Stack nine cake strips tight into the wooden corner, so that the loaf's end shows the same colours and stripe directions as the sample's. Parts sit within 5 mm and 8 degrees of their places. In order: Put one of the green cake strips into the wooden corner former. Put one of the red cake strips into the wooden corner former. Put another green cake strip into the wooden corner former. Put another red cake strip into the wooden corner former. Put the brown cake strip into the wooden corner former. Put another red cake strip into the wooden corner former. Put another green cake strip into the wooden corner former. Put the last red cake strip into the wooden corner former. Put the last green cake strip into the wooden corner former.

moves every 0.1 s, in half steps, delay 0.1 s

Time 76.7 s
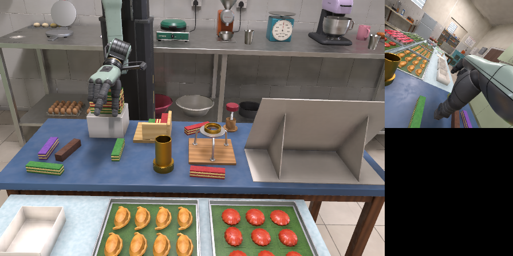C528 R430612482494591458482458411082t519487647i519625648m508552589r487548580e417607609

R412534481529510508500
R423536489533510509500
R431536497535508507500
R441532501534508505500
R452530505530506504500
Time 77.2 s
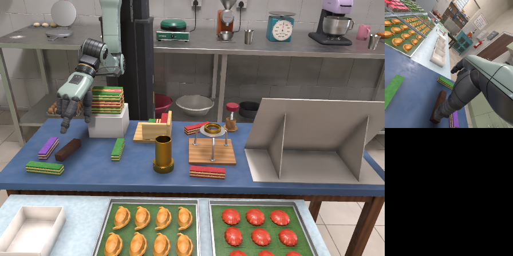C528 R408622480487598488477485404082t519487647i519625648m508552589r487548580e415604594

R466530506524504503500
R481532504516502501500
R489526504508502502500
hold
hold
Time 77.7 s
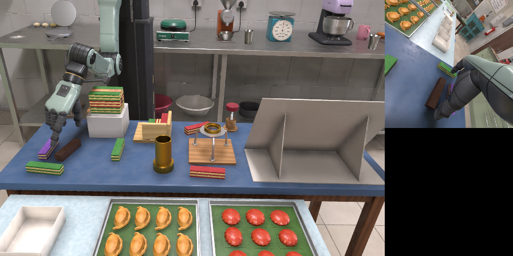C528 R401630482485599504474500403082t519487647i519625648m508552589r487548580e414603590

hold
hold
hold
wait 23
R498522500
R498544500
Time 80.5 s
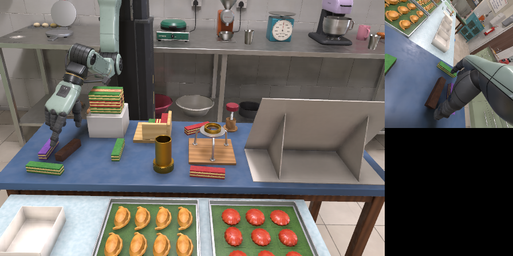C528 R401631481485599504474500403082t519487647i519625648m508552589r487548580e414603591

R498550502
R498542502
R500532500
R500522500
R500510500
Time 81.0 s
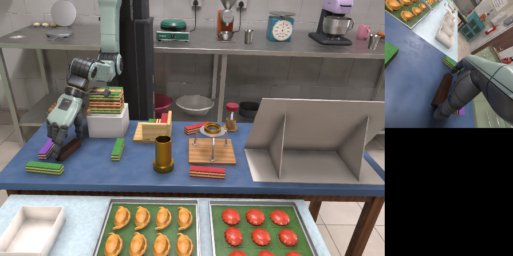C528 R400642481485599504474500403082t519487647i519625648m508552589r487548580e414604593

hold
hold
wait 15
Rt500509502i500490502
Rt500510502i500489502
Rt500509501i500491501
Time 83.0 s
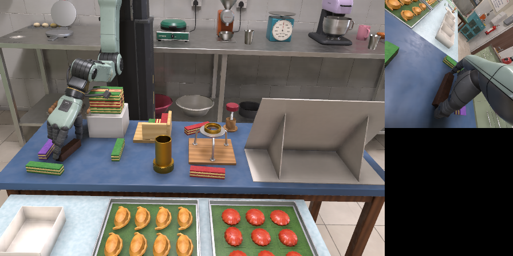C528 R400642481485599504474500403074t519492648i519618649m508552589r487548580e414604594

Rt500504501i500495501
R500500500t500510502i500490502m500500498r500500497
Rt500517503i501484503m500500496r500500496
Rt500518503i501483503
Rt500518502i501482502m500500496r500500497
R500496500m500500496r500500497
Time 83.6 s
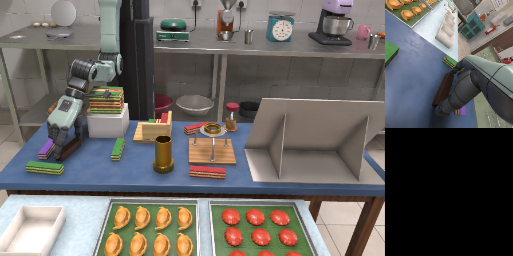C528 R400642482485599504474500403072t519493649i520617650m508552585r487548576e414604594

R500490500m500500496r500500497
R502478498498500500500m500500496r500501497
R507466497494498499500m500500496r500501497
R518458493486496499500
R528456493478496500500m500501497r500501497
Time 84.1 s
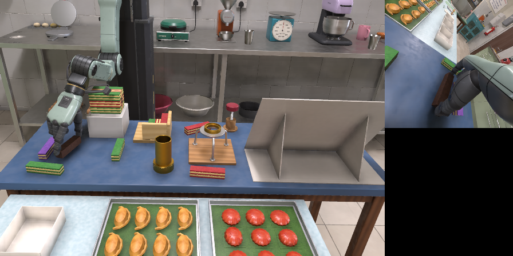C528 R402636481485599500475496403073t519493648i520616650m508553579r487549571e414604594

R542452494472496499500
R556448497468494498500
R567446501466492497500m500501499r500502499
R576444507468492496500
R585446515473492495500
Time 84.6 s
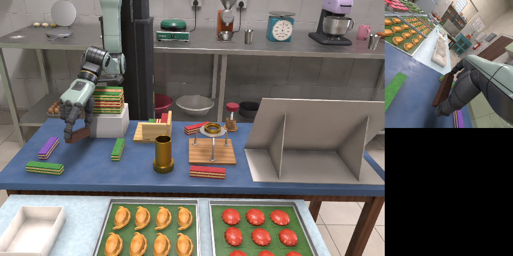C528 R416622479488595471480469407073t519493648i520616650m508554576r487551568e416607606

R589454522479492494500
R591462532487492493500
R590470540493492495500
R586482550496490497500
R582490561498488500500
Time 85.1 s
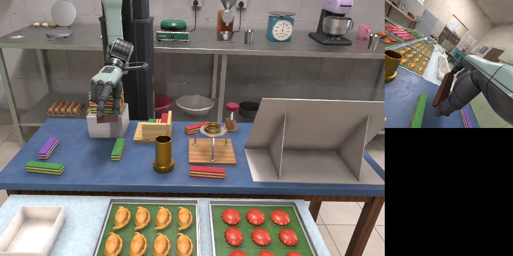C528 R441611487495590457485456411073t519493648i520616650m508554576r487552568e418608614

R576500572506488501500
R568512579513488505500
R558522577521490506500
R549528571529492508500
R543530563535494511500t501519503
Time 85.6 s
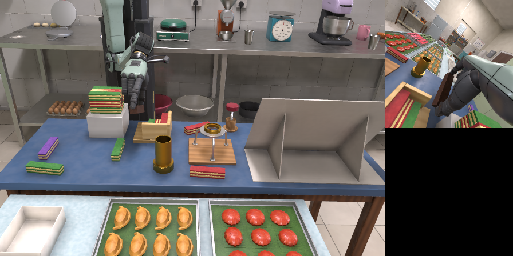C528 R459612506496593463494463407073t519493648i520616650m508554576r487552568e416608620

R537528558538496512500
R533526551537496511500
R528524542533496510500
R522526531525498507500
R518528520517498505500
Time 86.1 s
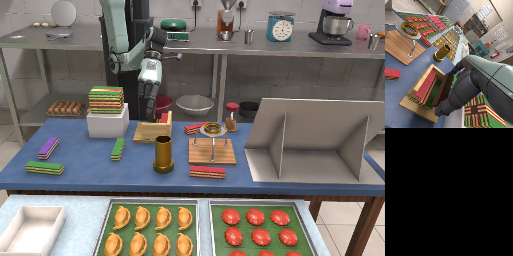C528 R469620523486599493501493400073t520493649i520616650m508554576r487552568e423607613

R512524511510498502500
hold
R500502500502500500500
hold
hold
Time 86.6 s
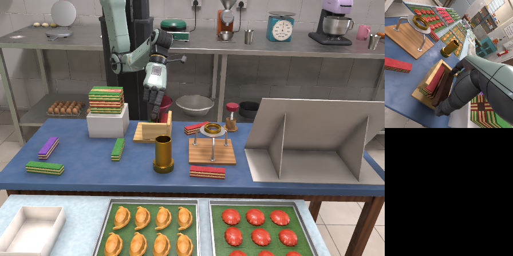C528 R471624525484599499501499400073t520493649i520616650m508554576r487552568e424607612

R502516498
R507534497
R509532498
R508522500
R508514500
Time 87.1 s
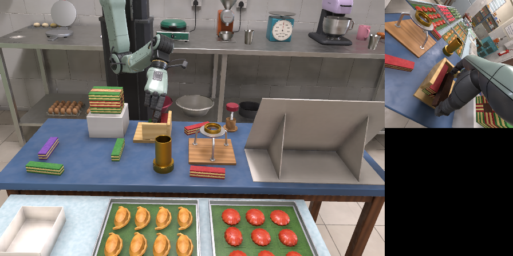C528 R472630525484599499501500400073t520493649i520616650m508554576r487552568e423607613

R508506500
hold
R502500500
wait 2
Rt501509502i500492502
Rt501500500i501500500
Rt500499500i501500500
Ri501500500
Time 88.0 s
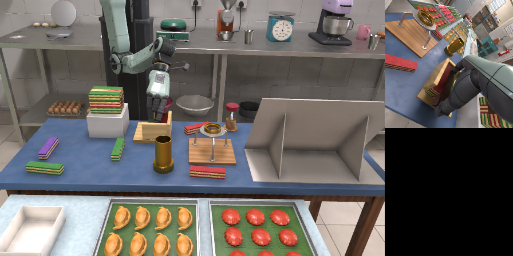C528 R474632525484599499501500400076t519491648i520618649m508554576r487552568e423607613

R500500500i500500501
Rt500499500i499501500
Rt501497499i500503500m500500501r500500501
Rt501496499i500507498m500499506r500498505
Rm500499507r500499506
Ri500502500m500500507r500499506
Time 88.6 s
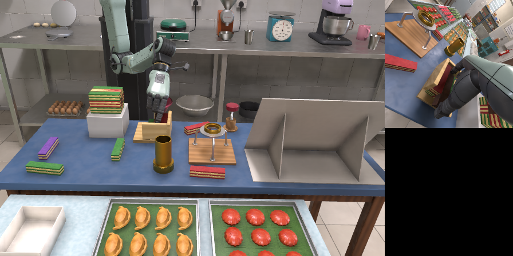C528 R474632525484599499501500400083t520487647i519624649m508553580r487551571e423607613

Rm500500507r500499506
Rm500499506r500498505
R500496502492500500500m500499504r500498504
R497492505478500500500r500499502
R496490507467500500500
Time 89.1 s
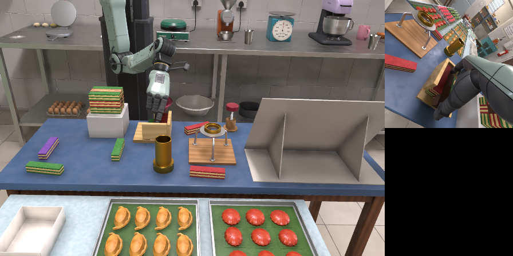C528 R474631525484599495501495400083t520486647i520624649m508552589r487548579e421608616

R496490501464500499500
R498492489469498500500
R500496478484498499500
R501498472494500499500t500501500
R503500474
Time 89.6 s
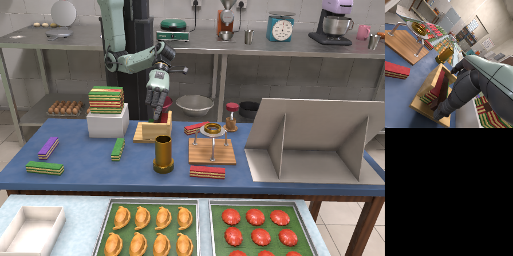C528 R473629521485595471502471404083t520486647i520623649m508552589r487548580e416608621

R502500480
R500500488
hold
Rt500502501
R500500498
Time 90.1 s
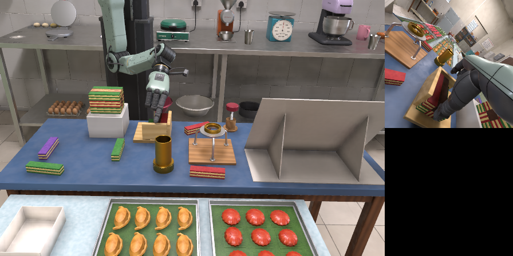C528 R474629517485595471502471404084t519485647i520623649m508552589r487548580e417608620

Rt500503501
Rt500504501
R499500504
R500498512t501505501
R498490520
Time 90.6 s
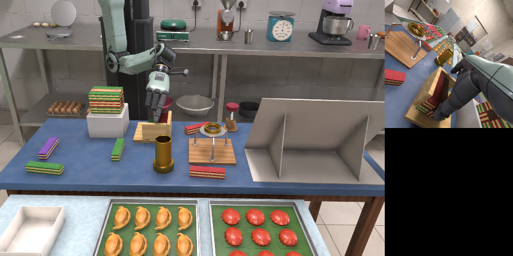C528 R474629518485595471502471404082t519487647i520623649m508552589r487548580e417608620

R498480522t500501500
R502468513498496500500t500498500
R507460495496490499500t500497500
R515460476492482498500
R523462464486474497500
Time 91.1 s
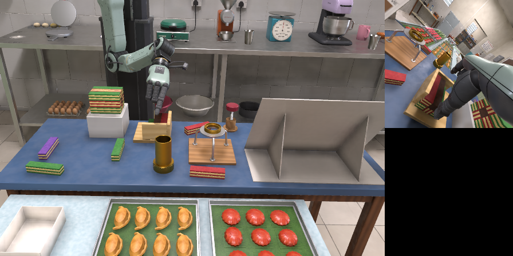C528 R475621520487594468507468405082t520487647i520623649m508552589r487548580e417608621

R529466459484468497500
R531470455484466497500
R534474450484466499500
R537478446484464501500
R540484443485464501500
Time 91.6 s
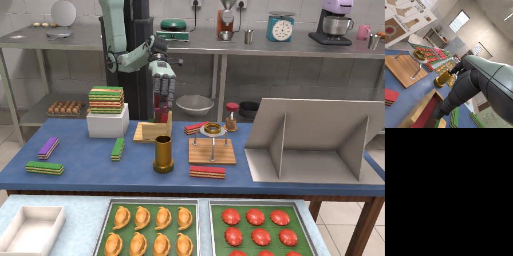C528 R484612507500588453534456417082t520487647i520623649m508552589r487548580e419608617

R543490439489464504500
R545496436493464507500
R548500434494466509500
R551504437494466509500
R555508437494464511500
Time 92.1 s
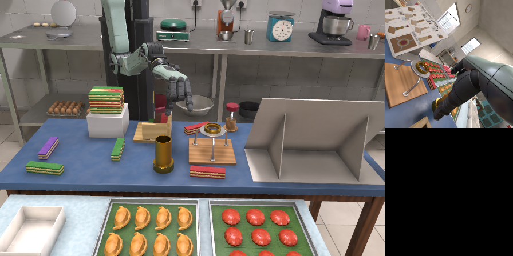C528 R497611490511585449562454437082t520487647i520623649m508552589r487548580e427605602

R557512440495464513500
R559516438497466514500
R559524440499468516500
R556530442500468520500
R548530444504470521500
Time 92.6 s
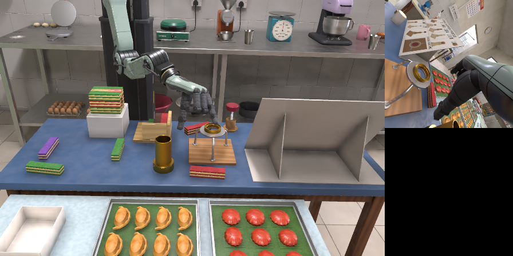C528 R513616473514586450585464462082t520487647i520623649m508552589r487548580e438596580

R535530448508474524500
R524528452508476524500
R514526458509476524500
R507524467511478525500
R501522474510482522500
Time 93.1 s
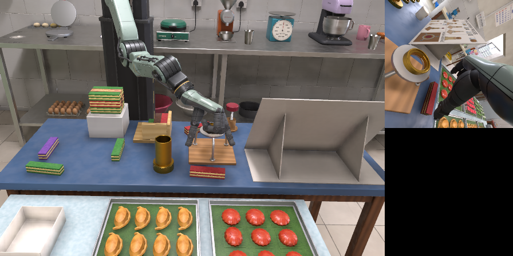C528 R520624460505591459598487483082t520487647i520623649m508552589r487548580e448578558

R498520481509486518500
R494522489506492511500
R495520495503496505500
hold
hold
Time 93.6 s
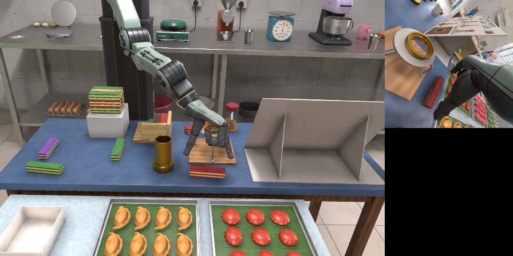C528 R519630457497593464600500492082t520487647i520623649m508552589r487548580e451568551

R500520498
R501542496
R499548496
R499540494
R501532496
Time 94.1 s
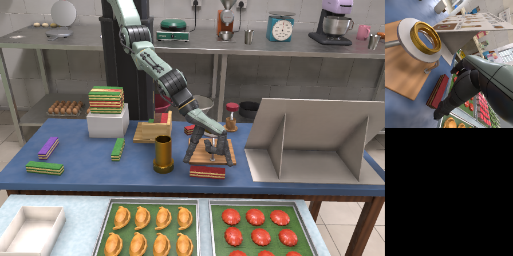C528 R519638456497593465600500491082t520487647i520623649m508552589r487548580e452564548

R500520498
R500510500
hold
hold
hold
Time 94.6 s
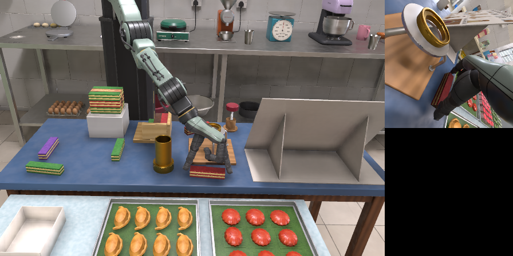C528 R520642455497593464600500491082t520487647i520623649m508552589r487548580e453562547

Rt500505501i500496501
Rt500509501i500493501
Rt500511501i500491500
Rt500503501i500501500
Rt500508503i500495501m500500498r500500498
Rt500513505i500487503m500500496r500500496
